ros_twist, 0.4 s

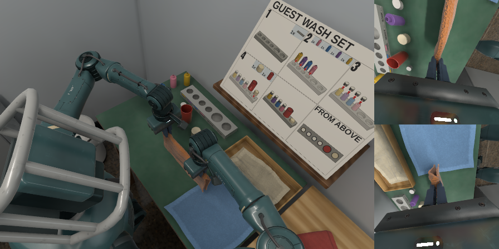R 395 -49 167, 9 0 -100, -100 0 -9, 4. L 395 150 166, 9 0 -100, -100 1 -9, 4. Base. Camera 112 -287 939, 38 44 -81, 79 -61 4

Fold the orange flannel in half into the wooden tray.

right_twist: {linear: {x: 0.048, y: -0.121, z: 0.024}, angular: {x: 0.00, y: -0.20, z: 0.00}}
right_gripper: {position: 0.000}
left_twist: {linear: {x: 0.047, y: -0.120, z: 0.024}, angular: {x: -0.01, y: -0.20, z: 0.00}}
left_gripper: {position: 0.000}
cmd_vel: {linear: {x: 0.000, y: 0.000}, angular: {z: 0.000}}
